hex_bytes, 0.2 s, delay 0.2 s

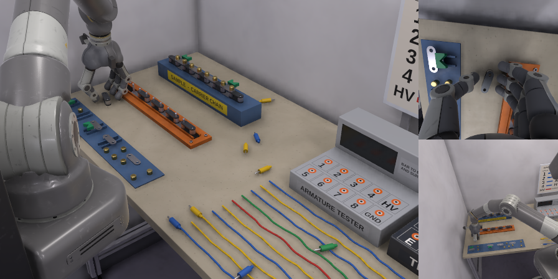R -333 728 1377, -10 98 14, 77 -2 64, 37, tips 0 -31 176, 30 29 178, 0 29 178, -30 29 178. Camera 1557, -1 55 84, 100 3 0

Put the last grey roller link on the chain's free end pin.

7C27F37FE75D6DF99ED3980080C7FC80080080D8007FF7FE80080180D
